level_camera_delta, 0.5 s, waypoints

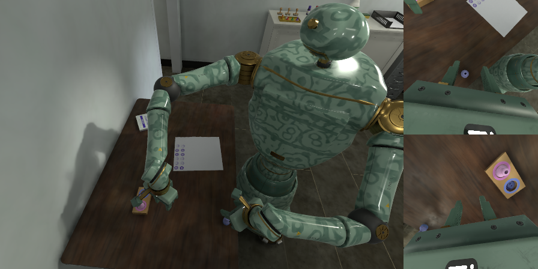R -121 740 336, -1 100 0, -83 -1 56, 40. L 120 706 306, -35 79 51, 82 0 57, 50. Base. Camera 816, 2 73 68, 100 -3 0

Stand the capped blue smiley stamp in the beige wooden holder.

R623496481501445499500 L590501436500501500500 B500500500
